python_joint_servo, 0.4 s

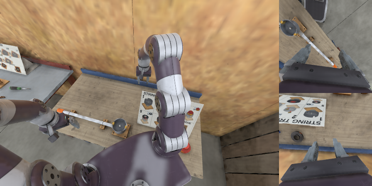R joints 11 28 8 97 1 47 14, 470 -264 306, -1 1 -100, 42 91 1, 50. L joints 12 1 14 129 0 36 -12, 319 242 323, 0 0 -100, 0 100 0, 94. Torso joints 870. Base. Camera 9 -30 886, 53 -24 -81, -41 -91 0
right.servo_j([0.187, 0.492, 0.136, 1.699, 0.011, 0.822, 0.240])
right.gripper.move(0.050)
left.servo_j([0.207, 0.013, 0.248, 2.258, 0.004, 0.621, -0.211])
left.gripper.move(0.094)
torso.move(0.870)
base.move(0.000, 0.000, 0.000)

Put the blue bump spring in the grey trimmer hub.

right.servo_j([0.425, 0.584, 0.154, 1.621, 0.004, 0.782, -0.064])
left.servo_j([0.206, 0.013, 0.248, 2.258, 0.001, 0.621, -0.208])
